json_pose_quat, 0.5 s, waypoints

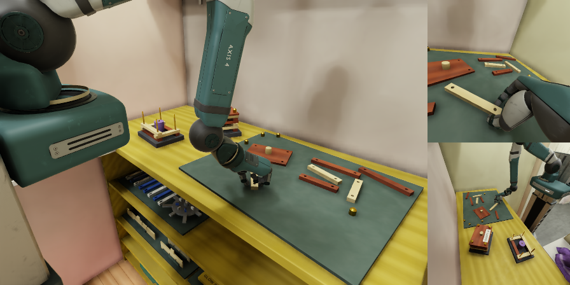R 432 -194 26, 37 19 -91, 49 -87 1, 13, tips 15 26 124, 15 65 126, 7 43 74. Base. Camera -106 -461 424, 72 55 -42, 60 -80 -1
{"arm": {"position": [0.432, -0.194, 0.026], "rotation": [0.048, -0.945, -0.251, -0.206], "gripper": 0.013, "thumb": [0.015, 0.026, 0.124], "index": [0.015, 0.065, 0.126], "middle": [0.007, 0.043, 0.074]}, "base": [0.000, 0.000, 0.000]}

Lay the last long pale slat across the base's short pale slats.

{"arm": {"gripper": 0.000, "thumb": [0.015, 0.031, 0.124], "index": [0.017, 0.055, 0.124]}}
